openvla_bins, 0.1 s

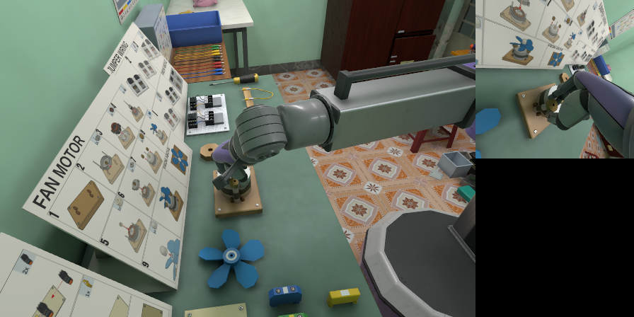R -7 50 638, 20 66 72, -63 -47 61, 18, tips 12 29 122, 24 63 123, 6 61 122, -8 29 70, -16 30 61. Base. Camera 538, -7 -76 -65

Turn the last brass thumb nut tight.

128 128 128 125 100 104 52 128 128 128 128 129 128 128 128 128 128 128 128 128 128 128 128 128 128
